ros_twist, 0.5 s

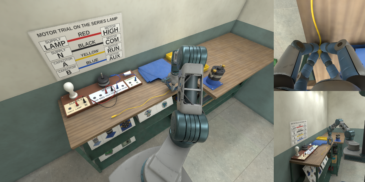R 507 -420 20, -1 -12 -99, 72 -69 8, 13, tips 0 -15 158, 16 0 157, 0 17 158, -15 0 158. Base. Camera 11 128 749, 60 -29 -74, -44 -90 0

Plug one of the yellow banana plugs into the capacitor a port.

twist: {linear: {x: 0.000, y: 0.000, z: -0.001}, angular: {x: 0.00, y: 0.00, z: 0.00}}
gripper: {position: 0.000}
thumb: {thumb_x: 0.000, thumb_y: 0.009, thumb_z: -0.005}
index: {index_x: -0.014, index_y: 0.000, index_z: -0.007}
middle: {middle_x: 0.000, middle_y: -0.013, middle_z: -0.008}
ring: {ring_x: 0.015, ring_y: 0.000, ring_z: -0.008}
cmd_vel: {linear: {x: 0.000, y: 0.000}, angular: {z: 0.000}}
